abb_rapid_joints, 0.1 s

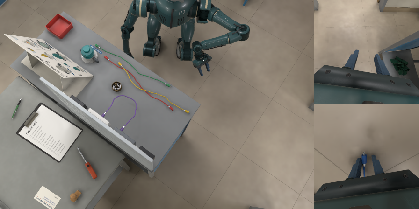R joints 3 24 -59 27 -117 17 143, 153 -356 12, 0 0 -100, -58 81 0, 31. L joints 114 51 -112 127 -114 96 116, 446 268 659, 45 42 -79, 67 -74 -1, 47. Torso joints 24. Base. Camera 1270 -2 2431, -30 -2 -95, -11 99 2
T_ROB_R: MoveAbsJ [3.3,23.9,-59.4,27.0,-116.5,16.8,143.1], vmax, fine, tool0;
T_ROB_R: g_MoveTo 30.8;
T_ROB_L: MoveAbsJ [113.7,50.8,-111.6,127.4,-113.8,96.3,116.5], vmax, fine, tool0;
T_ROB_L: g_MoveTo 47.0;
Set_torso [24.4];
Set_base [0.0,0.0,0.0];

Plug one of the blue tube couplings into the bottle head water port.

T_ROB_R: MoveAbsJ [3.2,24.7,-59.5,28.3,-118.1,17.1,145.1], vmax, fine, tool0;
T_ROB_R: g_MoveTo 32.3;
T_ROB_L: MoveAbsJ [113.8,50.8,-111.5,127.4,-113.7,96.3,116.4], vmax, fine, tool0;
Set_base [0.1,0.0,0.0];
